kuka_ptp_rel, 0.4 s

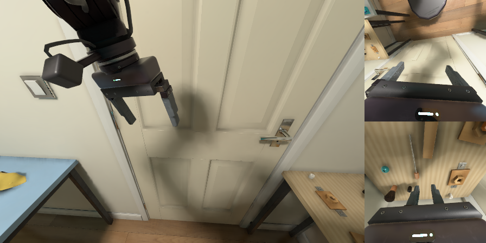R joints 49 113 -70 69 -58 30 68, 262 -767 77, 34 -6 -94, 16 99 0, 30. L joints 161 25 -109 99 -71 61 147, 387 24 406, 13 -25 -96, 44 88 -17, 110. Torso joints 597. Base. Camera 141 -15 550, 84 -11 -53, -13 -99 0

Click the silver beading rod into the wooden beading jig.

R: PTP_REL {A1 0.79, A2 -0.73, A3 -3.16, A4 -1.57, A5 2.10, A6 0.77, A7 -0.18}
R: GRIP(22.3)
